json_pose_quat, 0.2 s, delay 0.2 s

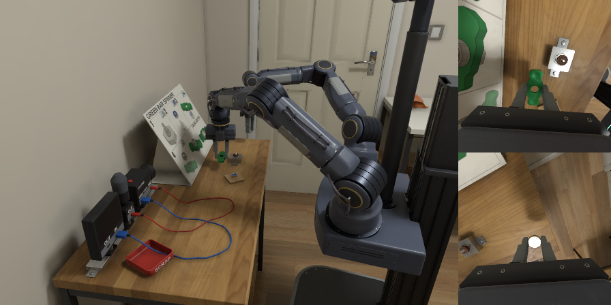R 524 -311 68, 1 0 -100, -14 -99 0, 25. L 558 -46 55, 0 -1 -100, -96 -27 1, 30. Base. Camera 118 1050 631, 32 -84 -43, -94 -34 -1
{"right": {"position": [0.524, -0.311, 0.068], "rotation": [0.002, -0.998, 0.069, -0.002], "gripper": 0.025}, "left": {"position": [0.558, -0.046, 0.055], "rotation": [0.004, 0.797, -0.604, 0.000], "gripper": 0.030}, "base": [0.000, 0.000, 0.000]}

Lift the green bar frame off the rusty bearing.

{"right": {"gripper": 0.000}, "left": {"position": [0.566, -0.029, 0.018], "rotation": [0.002, 0.797, -0.604, 0.001], "gripper": 0.000}}
